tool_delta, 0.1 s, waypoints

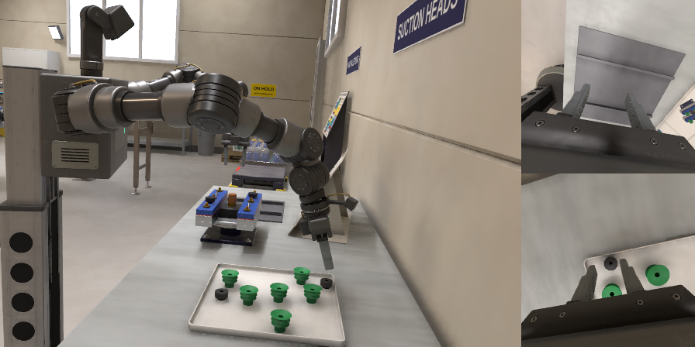R 189 384 1021, 30 95 -2, -9 0 -100, 40. L -87 284 1796, 0 100 0, 100 0 -9, 61. Base. Camera 450, 1 18 98, 100 -7 0

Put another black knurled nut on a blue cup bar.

R491500529499499501500 L500501501500500500500 B500500500
